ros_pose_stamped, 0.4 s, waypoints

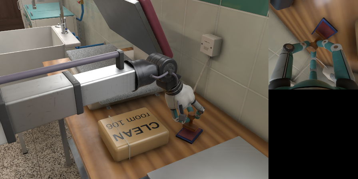R 875 74 88, 55 -1 -84, -41 87 -27, 22, tips 0 -20 146, 17 10 146, -15 9 145. Camera 399 -442 573, 39 78 -50, 90 -45 0
pose: {position: {x: 0.8750, y: 0.0739, z: 0.0879}, orientation: {x: -0.243, y: 0.927, z: -0.075, w: 0.276}}
gripper: {position: 0.0224}
thumb: {thumb_x: 0.0000, thumb_y: -0.0199, thumb_z: 0.1459}
index: {index_x: 0.0175, index_y: 0.0097, index_z: 0.1462}
middle: {middle_x: -0.0154, middle_y: 0.0089, middle_z: 0.1455}

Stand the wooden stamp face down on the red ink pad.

pose: {position: {x: 0.8749, y: 0.0739, z: 0.0694}, orientation: {x: -0.243, y: 0.927, z: -0.075, w: 0.276}}
gripper: {position: 0.0073}
thumb: {thumb_x: 0.0000, thumb_y: -0.0141, thumb_z: 0.1437}
index: {index_x: 0.0100, index_y: 0.0043, index_z: 0.1429}
middle: {middle_x: -0.0085, middle_y: 0.0042, middle_z: 0.1422}
